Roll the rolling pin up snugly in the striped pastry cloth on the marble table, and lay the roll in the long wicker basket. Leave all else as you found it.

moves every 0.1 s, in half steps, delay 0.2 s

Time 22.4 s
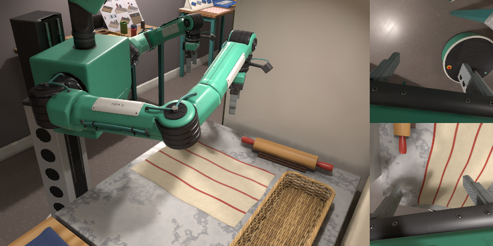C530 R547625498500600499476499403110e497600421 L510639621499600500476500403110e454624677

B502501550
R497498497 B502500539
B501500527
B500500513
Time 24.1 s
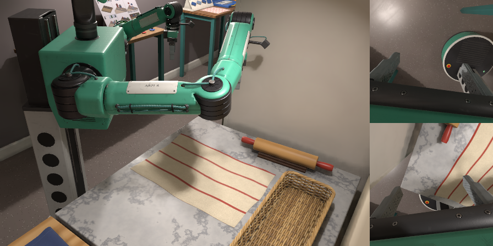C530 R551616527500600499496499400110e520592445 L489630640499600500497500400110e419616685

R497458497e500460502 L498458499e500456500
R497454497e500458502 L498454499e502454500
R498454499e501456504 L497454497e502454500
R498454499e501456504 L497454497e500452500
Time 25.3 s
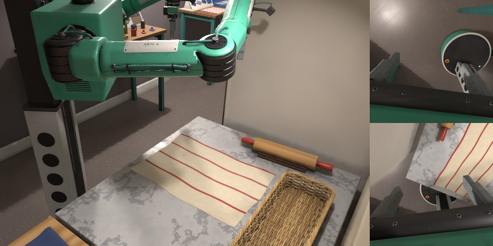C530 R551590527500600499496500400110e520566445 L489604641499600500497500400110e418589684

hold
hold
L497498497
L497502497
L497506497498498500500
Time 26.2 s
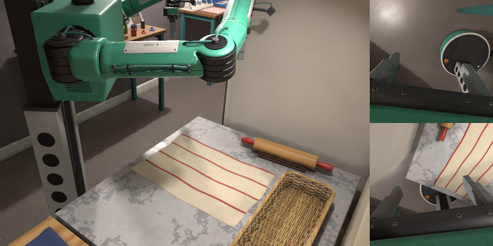C530 R551590527500600499496499400110e520566445 L489606640499600499497499400110e418590684

L499528488492496502500e501528494
L500530484492494502500e502530493
L501534479492494502500e504534493
L504538474490496502500e510542489
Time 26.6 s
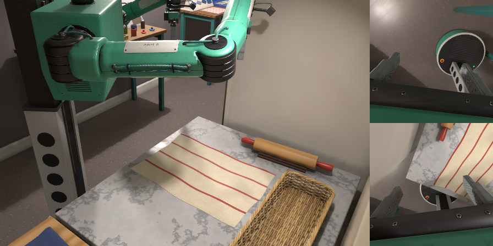C530 R551590527500600499496499400110e520566445 L489611639497600494501494400110e418596683

L507540468488496503500e510544489
L509544461488496503500e515544486
L511546452488498503500e521550485
L513544445488498501500e528552481
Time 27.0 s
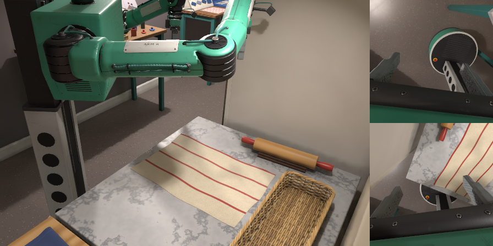C530 R551590527500600499496499400110e520566445 L491620634496599487506487401110e419604681

L513542437486500501500e534554477
L516540430486504503500e541552476
L518538422488506503500e549550474
L520534413488506501500e554550468
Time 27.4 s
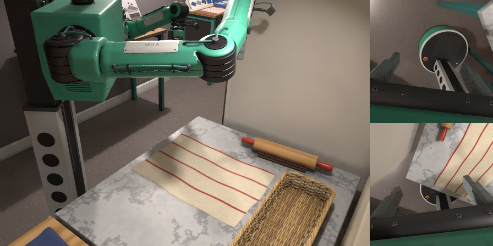C530 R551590527500600499496499400110e520566445 L494630622494597478507478403110e425616677

L519528407488508501500e562548466
L518524403490512500500
L514520398491514498500
L512514396493516498500e576528459
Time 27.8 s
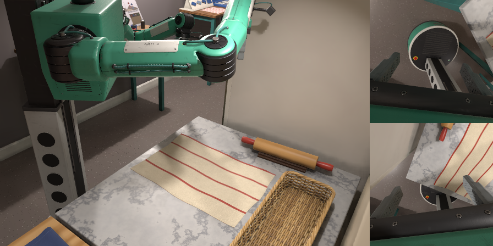C530 R551590527500600499496499400110e520566445 L498638604490595470503470405110e437626670

L507508393495518497500e583518459
L504506396497518497500e585512459
L498504400499520496500e584506457
L495500402501522496500e586498456
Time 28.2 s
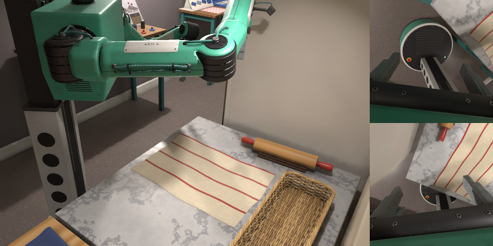C530 R551590527500600499496499400110e520565445 L501642582487593467491466407110e454632662

L490500410502520493500e584490457
L486500419504520493500e580484458
L482500426506520492500e578476456
L482502434508520492500e574470457
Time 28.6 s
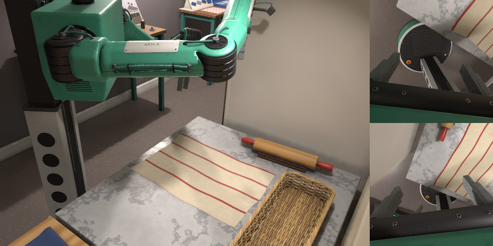C530 R551590527500600499496499400110e520566446 L500643561485594470476467409110e472632652

L482504443510518491500e571466460
L480506453512518491500e565462462
L482506461512516491500e557462465
L482508469510516491500e550462469
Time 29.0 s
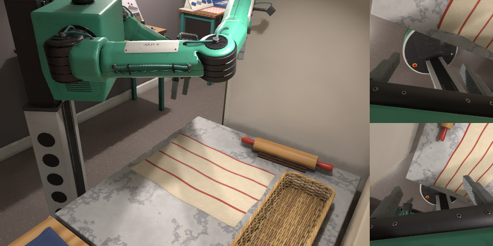C530 R551590527500600499496499400110e520565446 L497644547487597479460475412110e489626643

L486508477510514491500e546460470
L487508482512512491500e541462474
L488508486510510491500e535464475
L492508492508508492500e528466481
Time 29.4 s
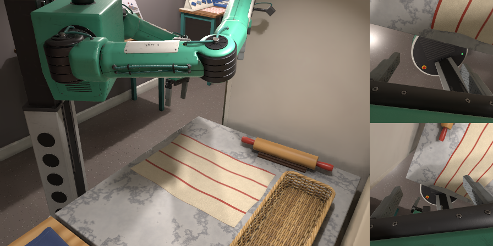C530 R551590527500600499496499400110e520566446 L493646541492599489449486415110e500618635

L493506496509508494500e525470484
L495504497509506494500e521472485
L496504499507504494500
L498502499503504497500e507488494
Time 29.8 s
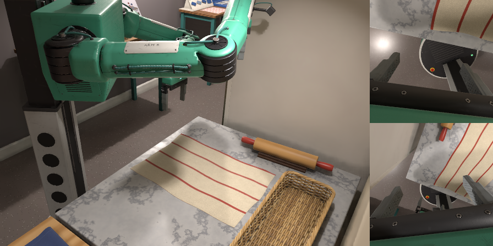C530 R551590527500600499496499400110e520566446 L492648539497600496442496418110e507610630

Le504490499
hold
hold
hold
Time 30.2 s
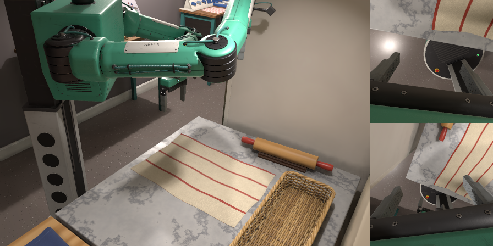C530 R551590527500600500496500400110e520565446 L492649539500600500440500420110e510607628

hold
hold
L496498499
hold
L496498499
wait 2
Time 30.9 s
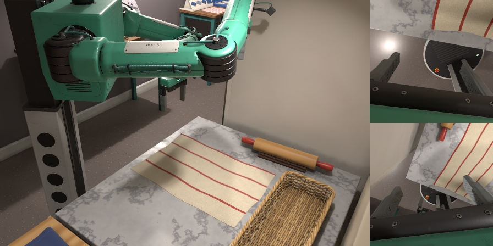C530 R551590527500600499496499400110e520565446 L491649539500600500440499420110e510607628

R508518490500506500475e497490486 L498498499502500500460
R520540479500510500500e493478473 L498498499502500500460
R532558470500516500500e489470464 L500498498500500500460
R539568464502518500500e492486469 L498498499500500500460
R540574461502520500500e495516472 L498500499500500500468
